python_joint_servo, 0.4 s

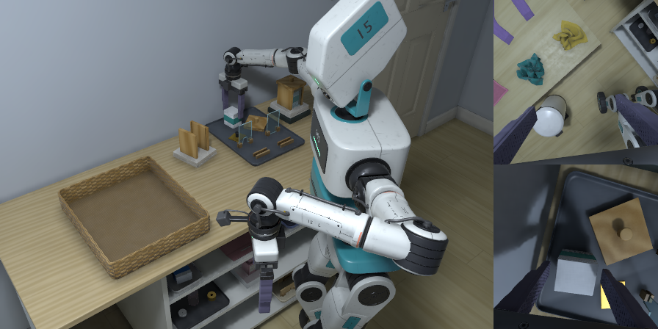R joints 73 82 -87 49 -82 78 -74, 343 -725 69, 0 0 -100, -65 76 0, 82. L joints -3 112 17 115 116 -93 29, 345 397 292, 0 0 -100, 0 -100 0, 128. Torso joints 381. Base. Camera 452 1139 1196, -7 -79 -60, -100 8 2
right.servo_j([1.274, 1.432, -1.521, 0.855, -1.438, 1.360, -1.300])
right.gripper.move(0.082)
left.servo_j([-0.046, 1.952, 0.302, 1.999, 2.020, -1.627, 0.509])
left.gripper.move(0.128)
torso.move(0.381)
base.move(0.000, 0.000, 0.000)

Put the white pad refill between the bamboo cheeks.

right.servo_j([1.249, 1.423, -1.528, 0.844, -1.419, 1.334, -1.306])
